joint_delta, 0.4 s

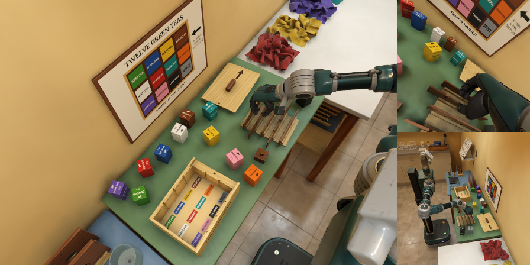R joints 81 99 -93 124 62 -47 37, 424 -376 75, 1 0 -100, 100 -1 1, 15, tips 15 32 125, 24 62 125, 6 62 125, -10 40 66, -21 39 59. Torso joints 630. Base. Camera 220 189 887, 36 -39 -85, -82 -57 -9

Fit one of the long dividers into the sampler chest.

R471488467489439549540489t500506500i500495500m500495500r500500500l500500500 B500500500
